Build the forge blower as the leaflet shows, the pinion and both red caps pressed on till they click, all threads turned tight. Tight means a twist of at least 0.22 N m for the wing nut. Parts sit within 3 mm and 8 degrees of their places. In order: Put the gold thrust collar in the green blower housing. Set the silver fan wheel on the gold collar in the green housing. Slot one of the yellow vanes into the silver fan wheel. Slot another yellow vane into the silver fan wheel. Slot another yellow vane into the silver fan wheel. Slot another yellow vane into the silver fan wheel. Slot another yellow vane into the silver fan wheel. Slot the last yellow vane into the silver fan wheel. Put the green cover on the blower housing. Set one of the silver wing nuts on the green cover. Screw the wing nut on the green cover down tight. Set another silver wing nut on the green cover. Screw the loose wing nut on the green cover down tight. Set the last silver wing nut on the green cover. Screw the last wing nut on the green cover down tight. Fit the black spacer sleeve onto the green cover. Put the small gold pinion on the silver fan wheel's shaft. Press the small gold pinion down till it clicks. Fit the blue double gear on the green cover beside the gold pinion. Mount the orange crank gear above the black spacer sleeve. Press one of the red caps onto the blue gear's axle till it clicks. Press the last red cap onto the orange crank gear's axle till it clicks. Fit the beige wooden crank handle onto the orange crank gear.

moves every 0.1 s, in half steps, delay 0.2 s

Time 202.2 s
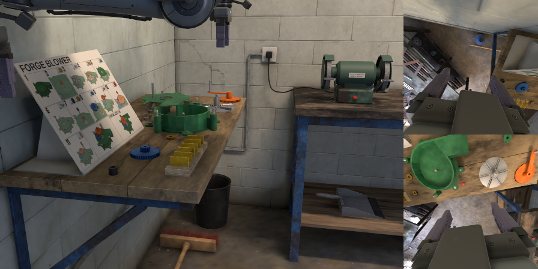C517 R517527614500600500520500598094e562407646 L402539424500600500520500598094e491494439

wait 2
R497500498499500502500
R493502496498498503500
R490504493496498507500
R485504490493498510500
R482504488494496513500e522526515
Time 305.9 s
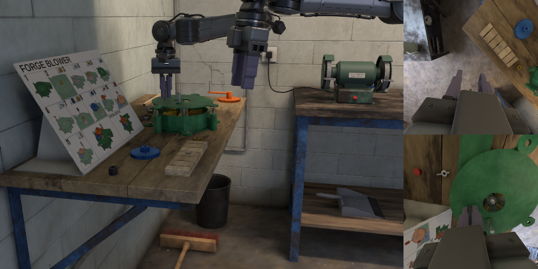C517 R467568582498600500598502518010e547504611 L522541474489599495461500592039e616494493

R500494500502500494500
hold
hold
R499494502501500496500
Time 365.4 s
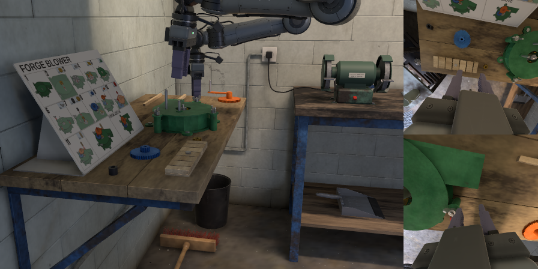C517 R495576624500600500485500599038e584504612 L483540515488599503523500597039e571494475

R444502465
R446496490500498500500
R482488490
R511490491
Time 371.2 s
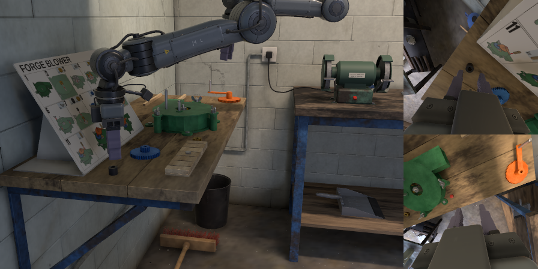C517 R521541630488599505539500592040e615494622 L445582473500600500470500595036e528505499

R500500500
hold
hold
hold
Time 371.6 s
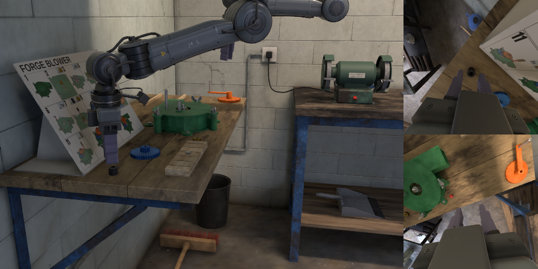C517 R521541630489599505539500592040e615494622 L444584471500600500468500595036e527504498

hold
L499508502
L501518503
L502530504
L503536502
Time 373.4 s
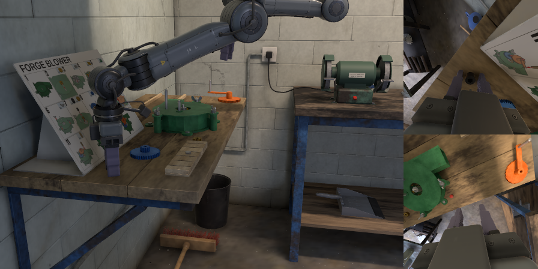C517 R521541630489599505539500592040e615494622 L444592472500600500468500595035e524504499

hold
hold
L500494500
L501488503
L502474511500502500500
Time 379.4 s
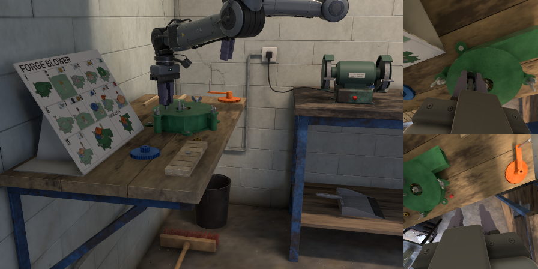C517 R521541630489599505539500592040e615494622 L467575582500600500566500575021e524502514

hold
hold
L500500500500500500519
hold
hold
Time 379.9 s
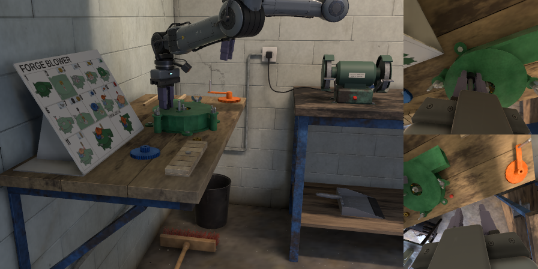C517 R521541630489599505539500592040e615494622 L467577582500600500566500575021e524502514

hold
hold
hold
hold
hold
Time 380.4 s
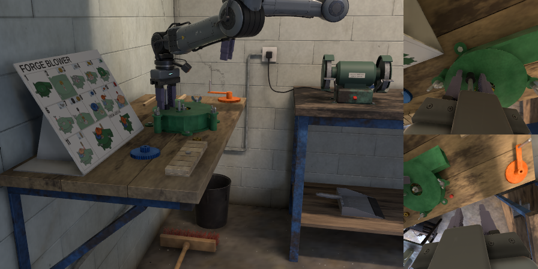C517 R521541630489599505539500592040e615494622 L467577582500600500566499575040e524502514

L500496500
L500488500
L500476500
L500462500
L500450500
L500442500
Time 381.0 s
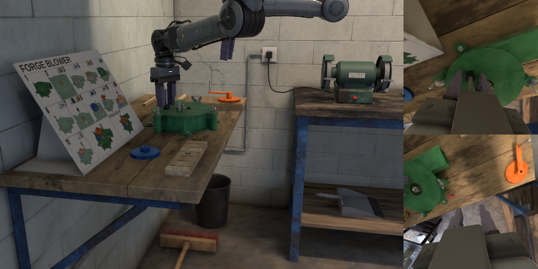C517 R521541630489599505539500592040e615494622 L467574582500600501566500575040e524502513

L501440498
L502442497
L505454489500498500500
L513474477500496500500
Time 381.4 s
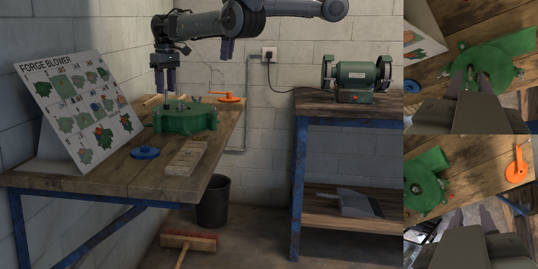C517 R521541630489599505539500592040e615494622 L468562582500600501566499575040e525503511

L525500459500494500500
L535526441500490500500
L540546430498488499500
L543554425498488499500
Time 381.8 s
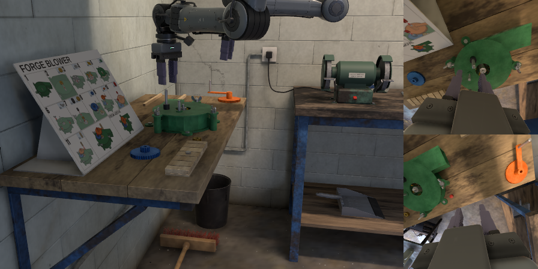C517 R521541630489599505539500592040e615494622 L470556577500600501564499577040e528504506

L544556424500488500500
L546556422500488500500
L544556424500488500500
L542556424500488500500
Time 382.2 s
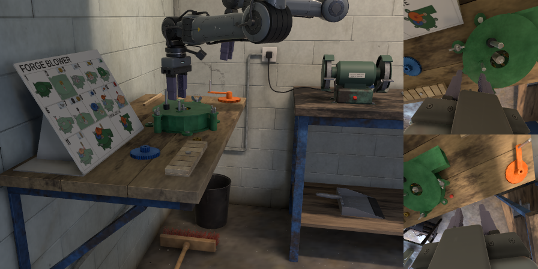C517 R521541630489599505539500592040e615494622 L480567561500600500557500582040e539505493

L542554427500488500500
L539550432500490500500
L530538448500492500500
L521526466
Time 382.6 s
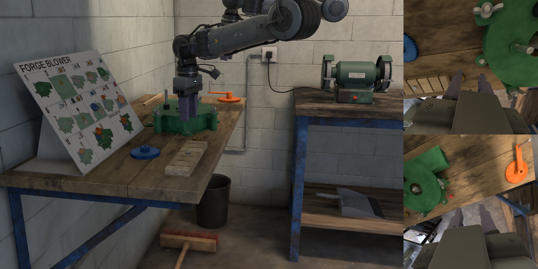C517 R521541630489599505539500592040e615494622 L489579544500600501549499587040e553502484

L511514481499496502500
hold
L498500499500500500500
L499500502
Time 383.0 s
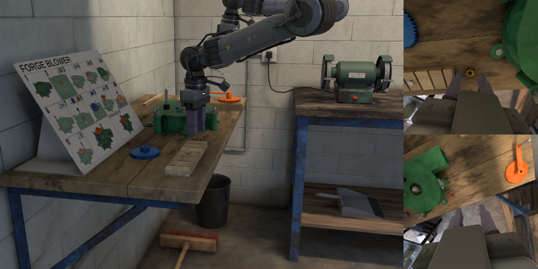C517 R521541630489599505539500592040e615494622 L494585536500600501545499589040e560500481

hold
hold
hold
hold
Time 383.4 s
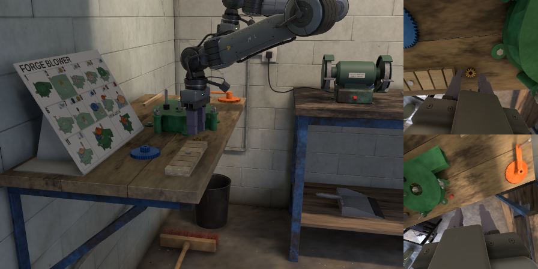C517 R521541630489599505539500592040e615494622 L494585535500600501545499589040e560500481

L500508500
L502516501
L502524501
L502528501499498502500
L501522498
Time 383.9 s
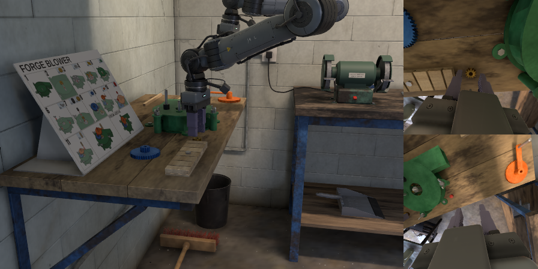C517 R521541630489599505539500592040e615494622 L494587535500600500545499589040e560500482

L501514498500500500500
hold
hold
L500500500
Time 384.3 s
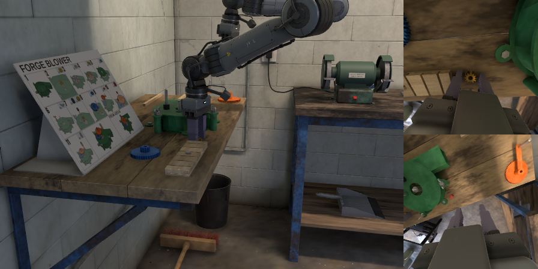C517 R521541630489599505539500592040e615494622 L495592535500600500545500590040e559500483

hold
hold
L500500500500500500461
hold
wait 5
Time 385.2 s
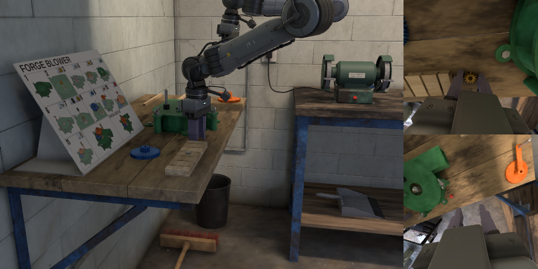C517 R521541630489599505539500592040e615494622 L495592535500600500545500589028e559500483

hold
L500496500
L499490502
L503478507
L508462517500504500500
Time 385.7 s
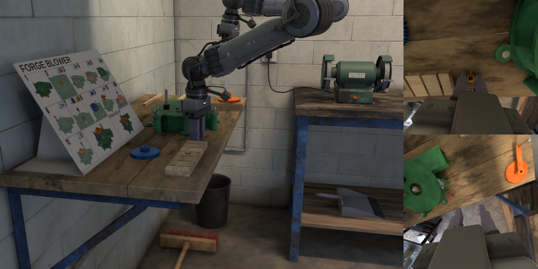C517 R521541630489599505539500592040e615494622 L495592535500600500545500589021e559500483

L514450533500508500500
L518440548500510500500
L522434561498510499500
L525434570498512499500
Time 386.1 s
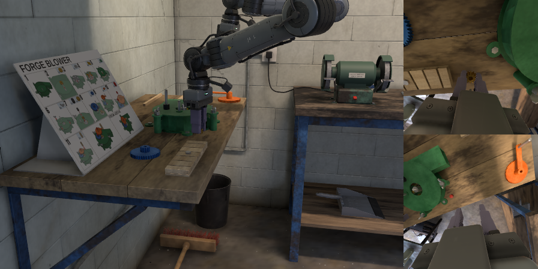C517 R521541630489599505539500592040e615494622 L496584539500600500547500588021e558500480

L522440575501514498500
L515450578501516498500
L501466580500516500500
L481486581500518500500
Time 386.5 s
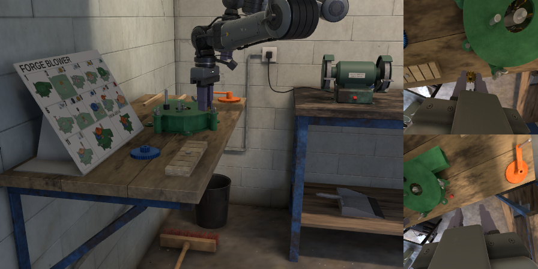C517 R521541630489599505539500592040e615494622 L501570554500600500555500583021e547502478

L459502578501518498500
L443514570501518498500
L435520560500516500500
L435522550502514501500
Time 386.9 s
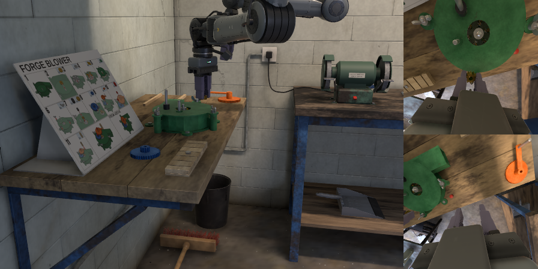C517 R521541630489599505539500592040e615494622 L498566571500600499566500575021e538505491

L447520539502510501500
L464514524500506500500
L482506512500504500500
L493502503
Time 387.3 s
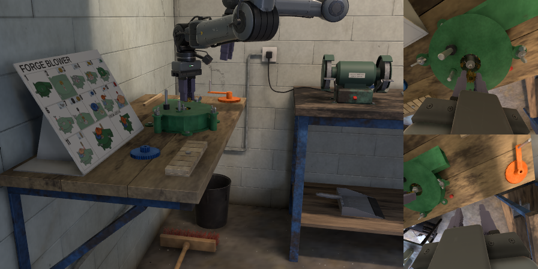C517 R521541630489599505539500592040e615494622 L485571583500600500573500568021e531504506

L500500500
hold
hold
hold
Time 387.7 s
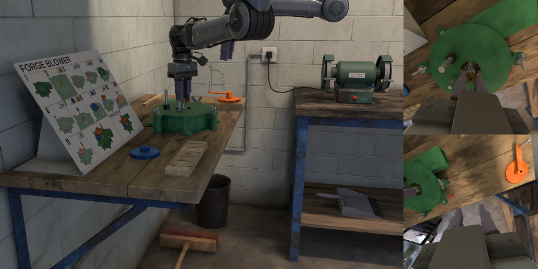C517 R521541630489599505539500592040e615494622 L482572584500600500574500567021e530504509

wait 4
L498502499
L498506499
L498508499501500503500
L500508500
L500510500
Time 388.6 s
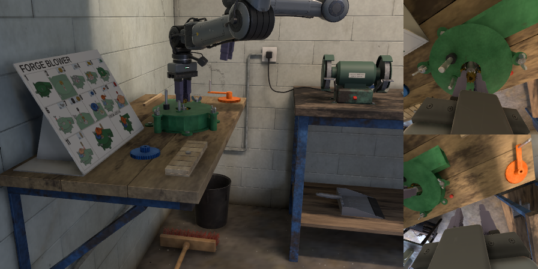C517 R521541630489599505539500592040e615494622 L482572584500600500574500567021e530504509

L500512500
L500510500
L500510500
L500510500
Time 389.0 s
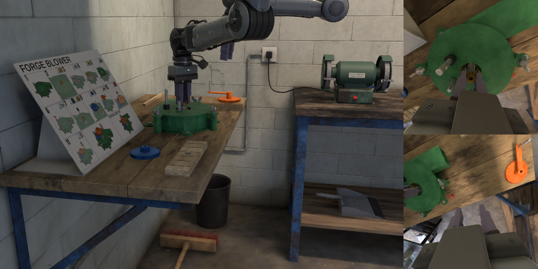C517 R521541630489599505539500592040e615494622 L482575584499600500574501567021e530504509

L500508500
L500500500
hold
hold
hold
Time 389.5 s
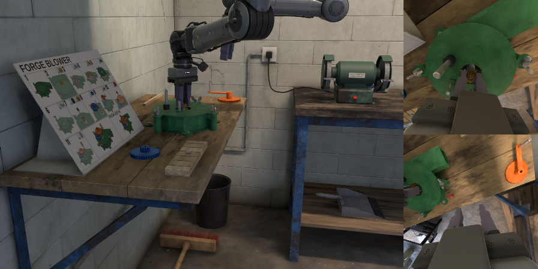C517 R521541630489599505539500592040e615494622 L482576584499600500574501567021e530504509

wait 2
L500502500
L500506500
L500510500
L500514500
L501518498
L501518498
L501518498
hold
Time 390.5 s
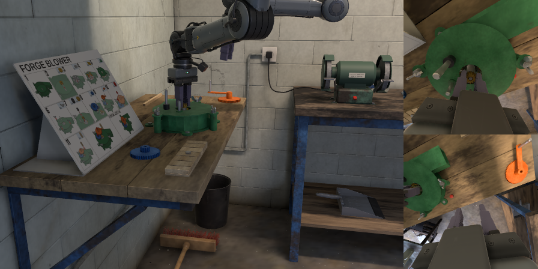C517 R521541630489599505539500592040e615494622 L482576584499600500574501567022e530504509

hold
hold
L500500500
hold
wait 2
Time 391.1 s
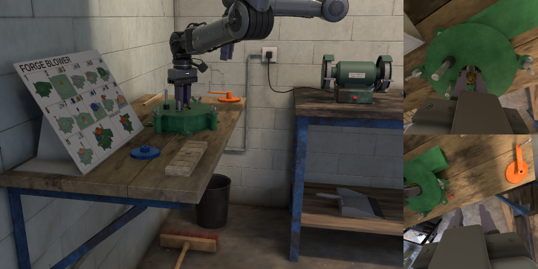C517 R521541630489599505539500592040e615494622 L482577584499600500574501567021e529504509

L500500500500500500511
hold
hold
hold
hold
